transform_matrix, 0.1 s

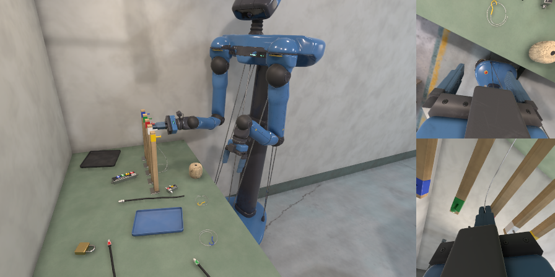R 566 -166 274, 96 -26 0, 20 73 -66, 2. L 329 216 149, 22 0 -98, 0 -100 0, 94. Base. Camera 994 837 700, -57 -71 -42, -79 61 5
right matrix: -0.175 0.196 0.965 0.566 -0.636 0.725 -0.263 -0.166 -0.752 -0.660 -0.002 0.274; gripper: 0.002
left matrix: 0.976 0.001 0.217 0.329 0.001 -1.000 0.002 0.216 0.217 -0.002 -0.976 0.149; gripper: 0.094
base: 0.000 0.000 0.000

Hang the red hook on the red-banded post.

right matrix: -0.175 0.196 0.965 0.565 -0.636 0.726 -0.263 -0.167 -0.751 -0.660 -0.002 0.267; gripper: 0.000
left matrix: 0.976 0.001 0.218 0.329 0.001 -1.000 0.002 0.216 0.218 -0.002 -0.976 0.149
